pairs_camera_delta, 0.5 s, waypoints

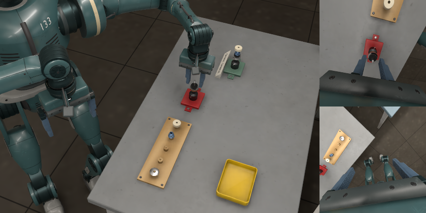R -229 38 983, -1 65 76, -84 41 -36, 110. L 124 -88 1333, -1 65 76, -93 -29 24, 37. Base. Camera 1046, 0 -65 -76

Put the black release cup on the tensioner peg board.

R: position x=+0 y=+0 z=+0 | L: position x=+0 y=+9 z=+9 rotation rx=-0.1 ry=+0.0 rz=+0.0 grip=-37 | base forward=+0 left=+0 turn_left=+0.0
